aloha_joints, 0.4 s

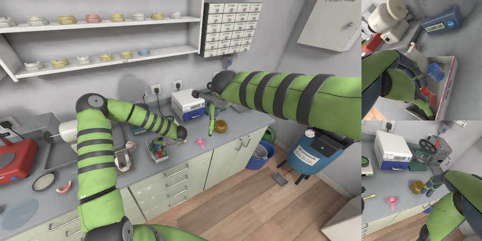R joints -50 18 -6 103 -48 53 66, 520 40 348, 0 0 -100, 100 0 0, 118, tips 15 -28 141, 23 110 144, 6 110 144. L joints 31 45 44 122 -85 94 155, 503 314 34, -8 9 -99, -4 -100 -9, 43, tips 15 -12 147, 23 -70 144, 6 -70 144. Torso joints 503. Camera 53 28 745, 72 24 -65, 32 -95 0
[0.534, 0.778, 0.775, 2.129, -1.485, 1.638, 2.697, 0.36, 0.015, -0.012, 0.147, 0.023, -0.070, 0.144, 0.006, -0.070, 0.144, -0.880, 0.310, -0.108, 1.798, -0.831, 0.932, 1.144, 1.00, 0.015, -0.028, 0.141, 0.023, 0.110, 0.144, 0.006, 0.110, 0.144, 0.503]

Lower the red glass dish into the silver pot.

[0.536, 0.773, 0.777, 2.131, -1.482, 1.637, 2.695, 0.36, 0.015, -0.012, 0.147, 0.023, -0.070, 0.144, 0.006, -0.069, 0.144, -0.880, 0.310, -0.108, 1.798, -0.831, 0.932, 1.144, 1.00, 0.015, -0.028, 0.141, 0.023, 0.110, 0.144, 0.006, 0.110, 0.144, 0.503]
